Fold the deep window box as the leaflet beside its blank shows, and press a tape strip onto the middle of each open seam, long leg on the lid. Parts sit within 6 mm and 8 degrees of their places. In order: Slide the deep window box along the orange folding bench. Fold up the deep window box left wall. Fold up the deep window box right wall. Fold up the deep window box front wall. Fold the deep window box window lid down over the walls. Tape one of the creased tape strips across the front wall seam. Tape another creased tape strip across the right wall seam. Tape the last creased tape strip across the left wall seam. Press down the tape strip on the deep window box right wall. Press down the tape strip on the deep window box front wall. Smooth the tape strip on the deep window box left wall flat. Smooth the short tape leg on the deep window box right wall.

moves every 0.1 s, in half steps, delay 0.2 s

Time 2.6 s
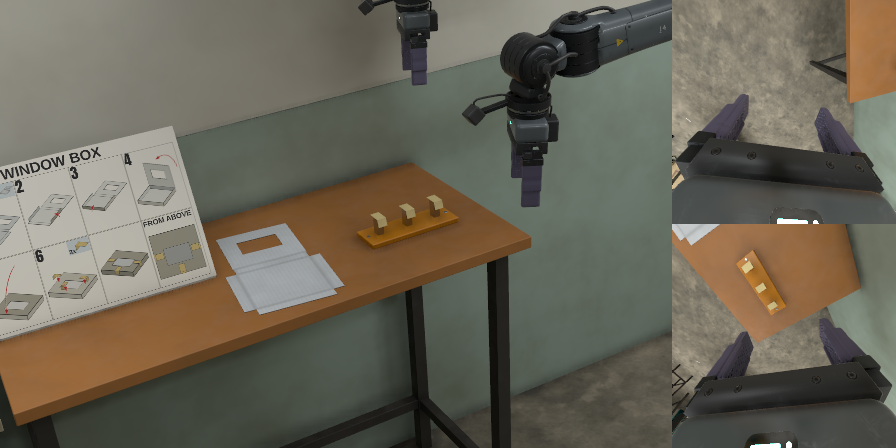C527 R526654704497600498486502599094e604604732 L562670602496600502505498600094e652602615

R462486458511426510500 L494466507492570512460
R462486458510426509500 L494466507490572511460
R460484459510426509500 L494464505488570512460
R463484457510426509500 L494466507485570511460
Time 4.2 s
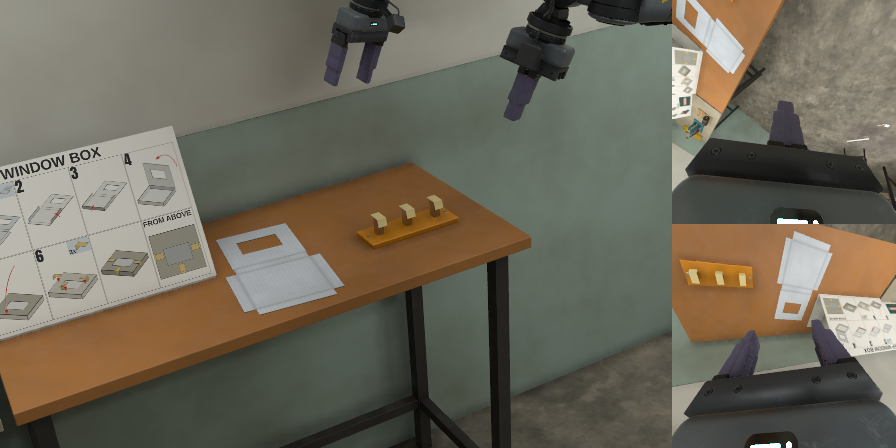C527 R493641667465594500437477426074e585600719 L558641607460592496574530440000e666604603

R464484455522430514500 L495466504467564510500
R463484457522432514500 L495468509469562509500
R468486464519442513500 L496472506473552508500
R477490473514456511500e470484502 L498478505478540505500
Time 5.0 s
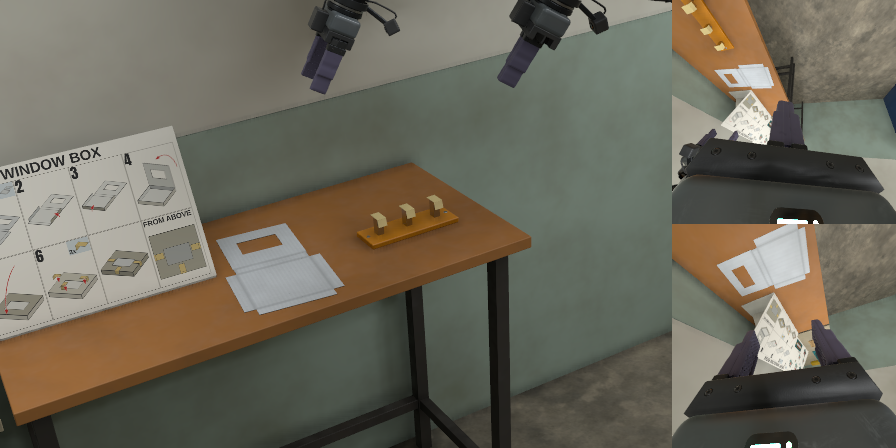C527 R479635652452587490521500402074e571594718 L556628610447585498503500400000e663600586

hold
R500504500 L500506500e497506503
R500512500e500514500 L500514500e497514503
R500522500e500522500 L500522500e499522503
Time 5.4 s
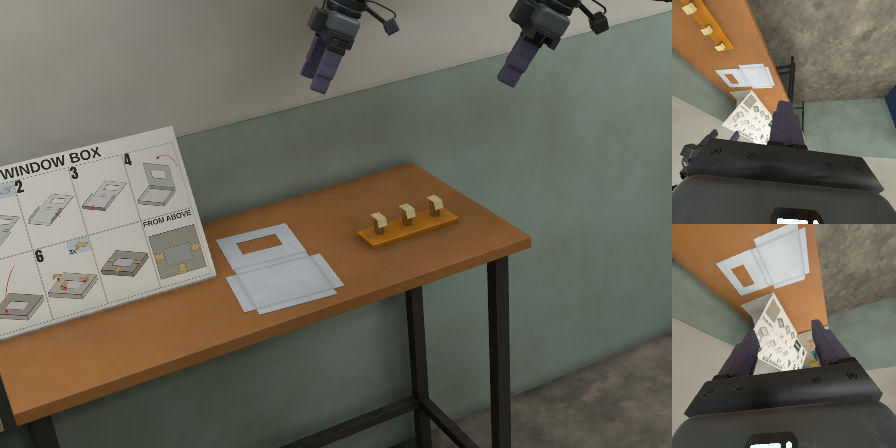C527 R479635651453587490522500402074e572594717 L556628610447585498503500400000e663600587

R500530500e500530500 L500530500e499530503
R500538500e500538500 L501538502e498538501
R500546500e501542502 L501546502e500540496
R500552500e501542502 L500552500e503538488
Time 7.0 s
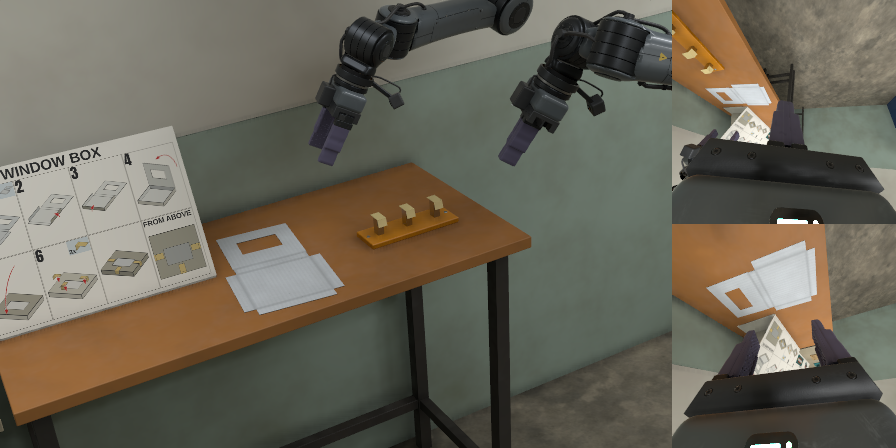C527 R479671651453587490522500402074e571629718 L556664610447585498503500400000e663634584

R500540500e500542500 L500542500e499542503
R500542500e500542500 L500542500e498542501
R500544500e500542500 L500544500e500542500
R500544500e500542500 L500544500e499540498
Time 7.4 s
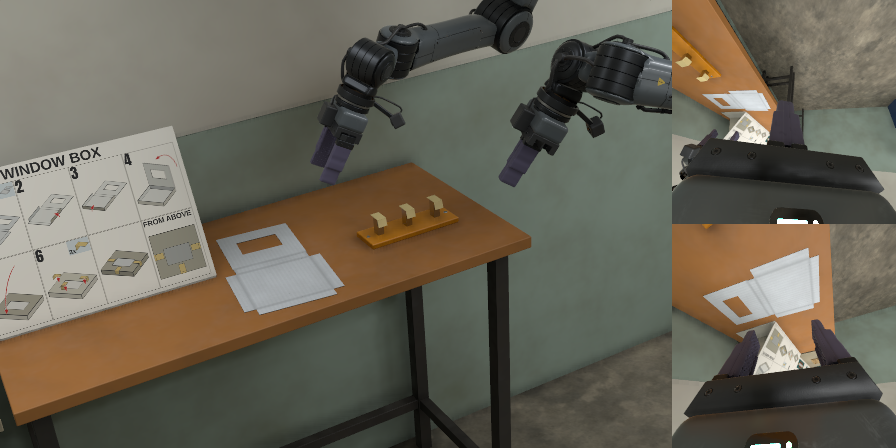C527 R479680651453587490522500402074e571638718 L556673610447585498503500400000e663644585

R500542500e500542500 L500542500e499540498
R500540500e500542500 L500540500e499542503
R500542500e500542500 L500540500e499542503
R500540500e502542499 L500540500e499542503
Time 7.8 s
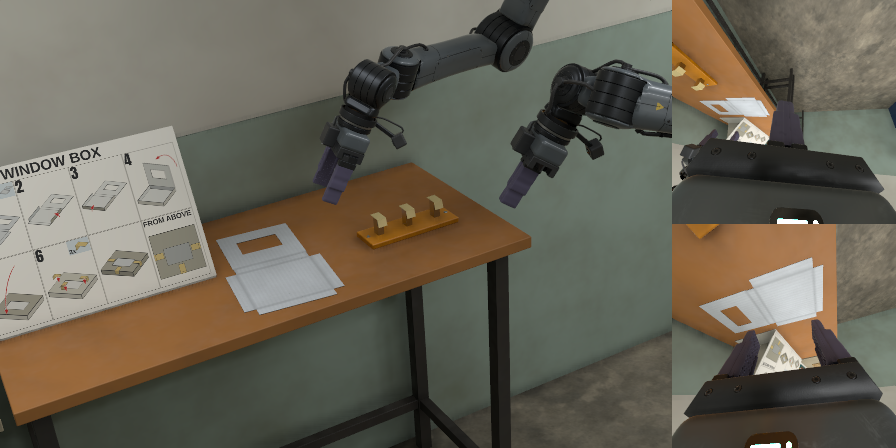C527 R479689651453587490522500402074e571645718 L556681610447585498503500400000e663651584

R500538500e502542499 L500538500e498542505
R500530500e500540500 L500532500e496544515
R500524500e500534500 L500524500e496538515
R498514501e500518500 L501514502e497522508
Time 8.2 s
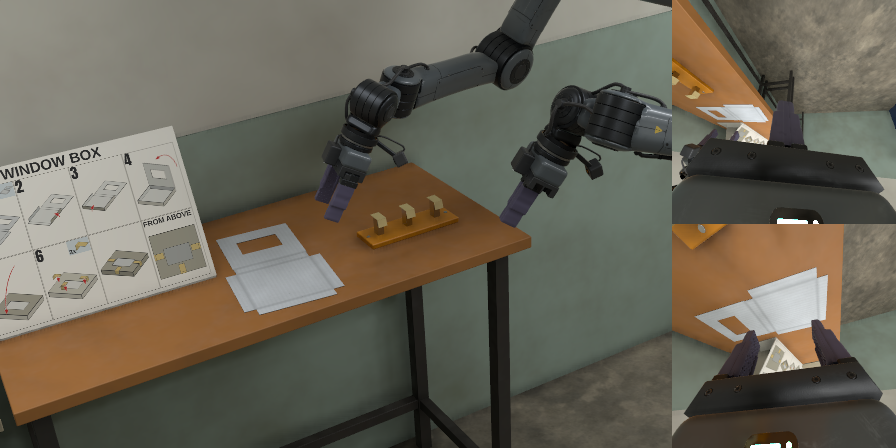C527 R479697651453587490522500402074e572655718 L556690610447585498503500400000e663660585

Le498506501
hold
hold
R499504498
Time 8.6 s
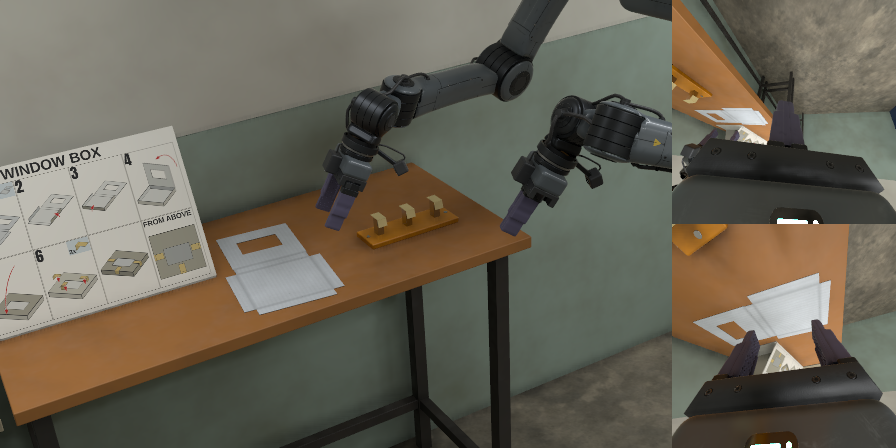C527 R479701651453587490522500402074e571660717 L556693611447585498503500400000e662666587

R485520496
R467538491
R450554487
R444568481
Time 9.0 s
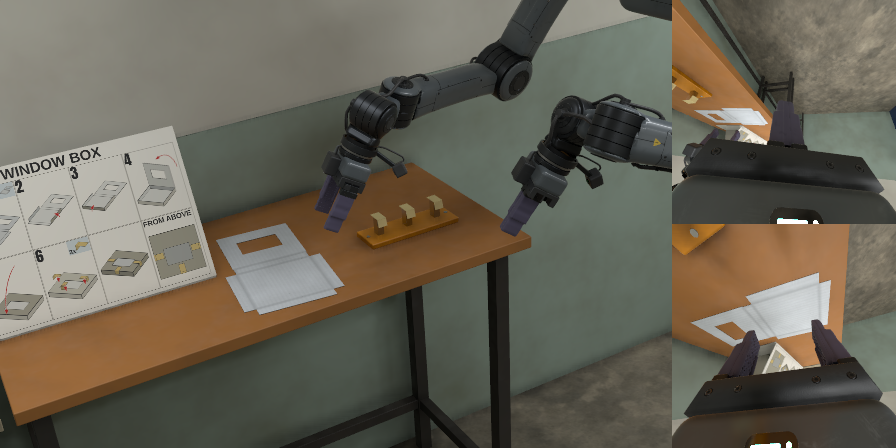C527 R477702651453587490522500402074e570659717 L556693611447585498503500400000e662666587

R451580483
R466582487
R485562496
R499536503
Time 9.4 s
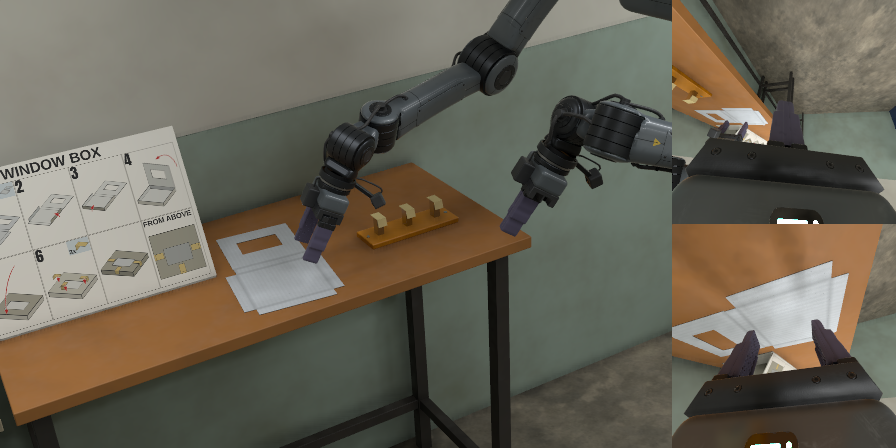C527 R466717648453588490522500402074e562652708 L556693610447585498503500400000e662666587

R503516503
hold
hold
R513508501500492500500
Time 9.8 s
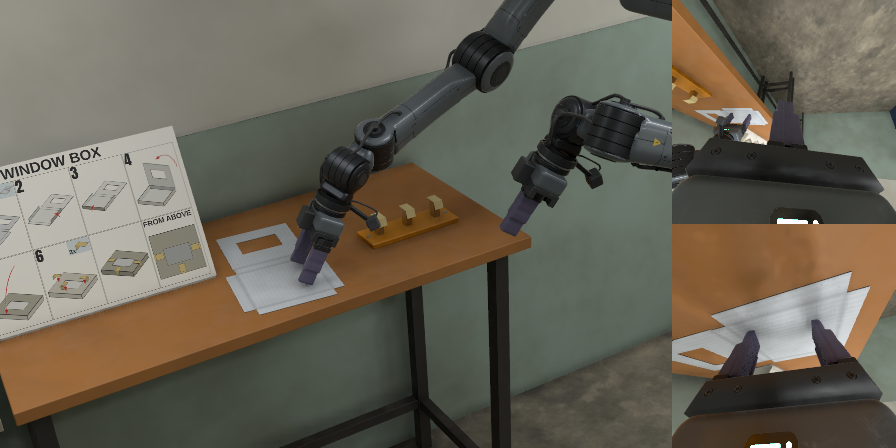C527 R464725647452587490521500402074e560649704 L556693611447585498503500400000e662666587

R525510502500484500500
R537510505501478497500
R546510506501472497500
R548510505501470497500
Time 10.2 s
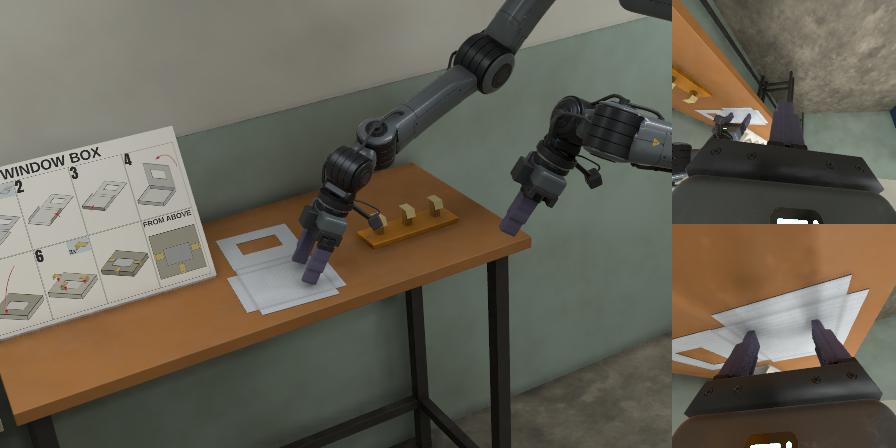C527 R466725647452587487527500404074e561651707 L556693610447585498503500400000e662666587

R548510505502470499500
R545510504501470497500
R545510504501470497500
R545510502502470499500
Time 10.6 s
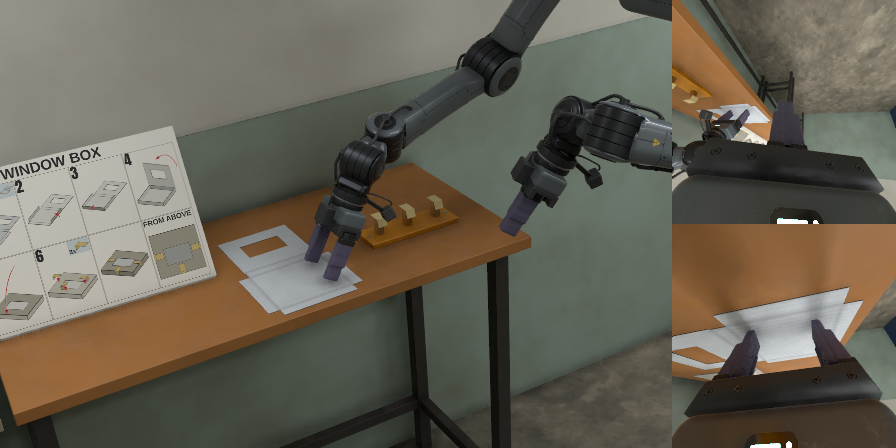C527 R474725648456587477546500411074e566656715 L556693610447585498503500400000e662666587

R545510502502470499500
R545510502501468497500
R544510505501468497500
R543510503502470499500
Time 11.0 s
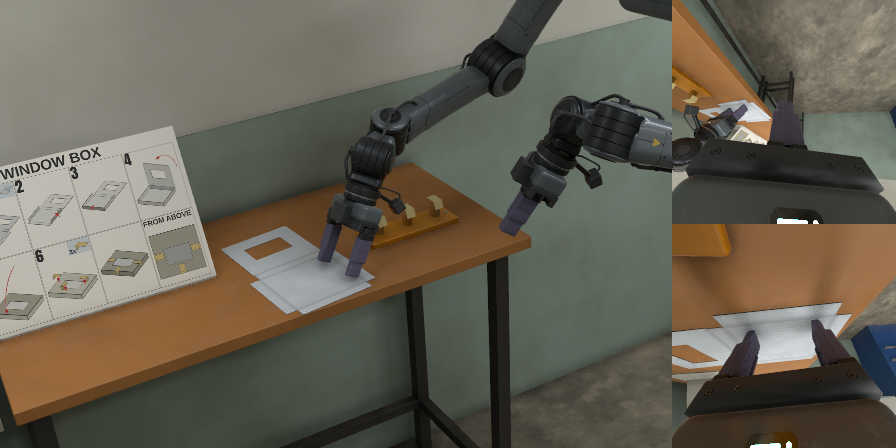C527 R483725647463587467567500426074e569658722 L556693610447585498503500400000e662666587

R542510501502470499500
R540510502501470497500
R538510503501470497500
R534510502502474499500
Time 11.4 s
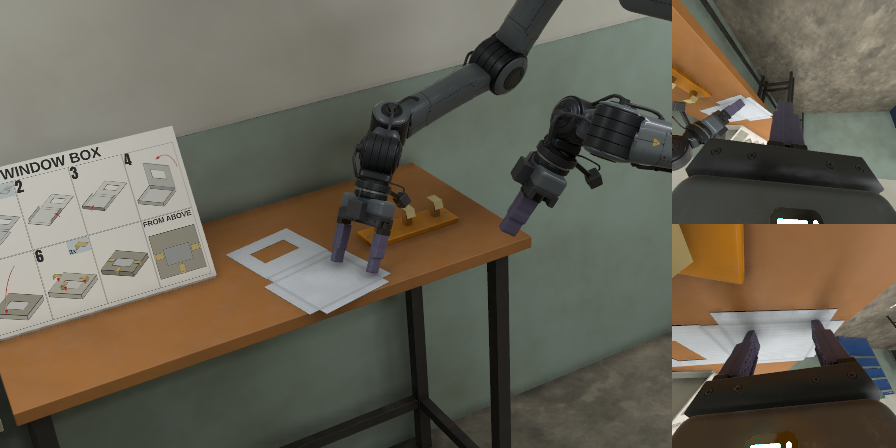C527 R490725647470587461580500440073e570659726 L556693610447585498503500400000e662666587

R529510500504480498500
R521510502504488498500
R512510503502494499500
hold
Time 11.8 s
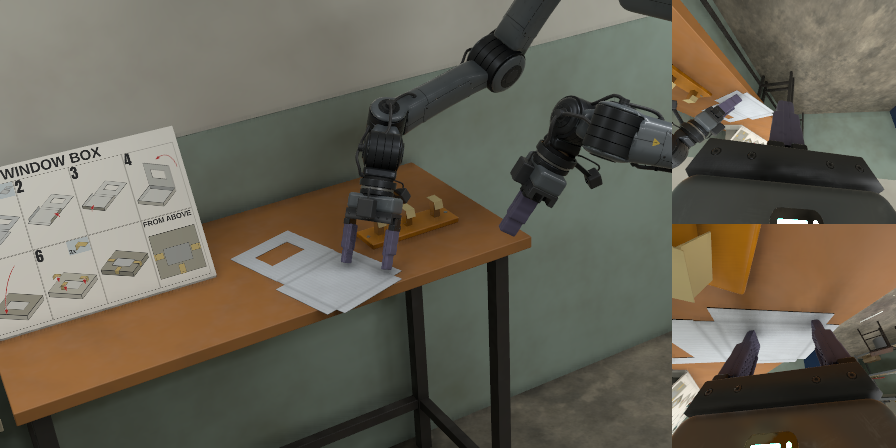C527 R495725647478587456589500455073e569658728 L556693610447585498503500400000e662666587

hold
R504494500502502499506e497496503
R502480499502508499500
R492478497500526500500
